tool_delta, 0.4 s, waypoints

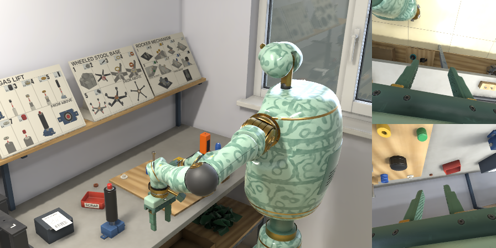R -111 1010 1763, -79 53 31, -36 0 -93, 40. L -87 936 1312, 0 100 1, -67 1 -75, 60. Base. Camera 1164, 0 39 92, 100 0 0

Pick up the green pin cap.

R560498537490501493500 L500500559
